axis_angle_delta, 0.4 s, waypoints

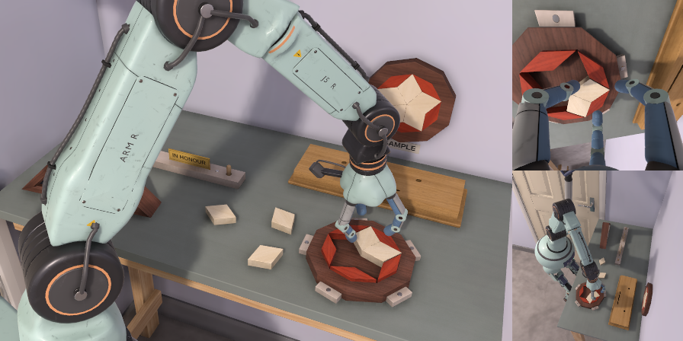R 439 -192 936, 17 -3 -98, 96 -22 18, 60, tips 0 -38 147, 33 19 147, -33 19 147. Base. Camera -283 -524 1621, 62 51 -59, 64 -77 1

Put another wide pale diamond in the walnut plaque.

position: -1.4 5.4 2.4; rotation: -0.43 -0.78 0.46 9.3; gripper: 6.3; thumb: 0.0 -0.1 0.0; index: 0.2 0.1 0.0; middle: -0.1 0.1 0.0
base: 0.0 0.0 0.0
